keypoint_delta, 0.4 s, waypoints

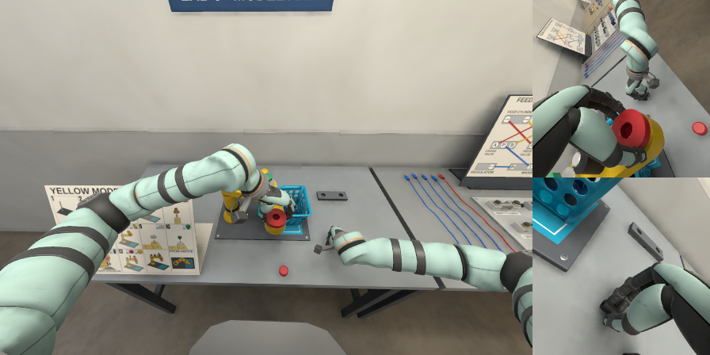R 233 621 296, 0 100 1, 27 -1 96, 10, tips 13 25 105, 21 48 106, 5 48 106. L 25 397 262, -4 100 1, -97 -4 -23, 46, tips 13 -10 105, 20 -69 105, 5 -68 105. Base. Head 2 40. Camera 633, 0 70 72, 100 0 0

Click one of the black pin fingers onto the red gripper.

R500502500503501509497501490t501514495i498493497m500494497 L500501500515501504488499498t502475495i499515498m500511498 B500500500
